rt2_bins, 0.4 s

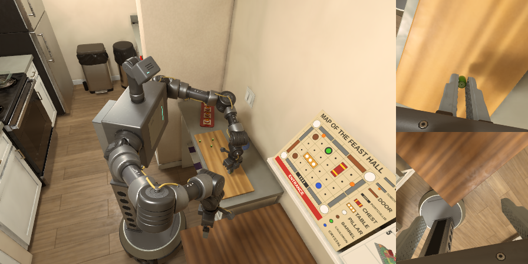R 458 -350 261, 0 0 -100, 0 -100 0, 110. L 544 88 74, 1 0 -100, 74 68 1, 12. Base. Camera 461 -805 1217, -11 72 -69, 98 19 4

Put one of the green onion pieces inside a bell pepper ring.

0 128 128 128 128 128 128 0 102 199 130 128 128 128 236 128 128 128
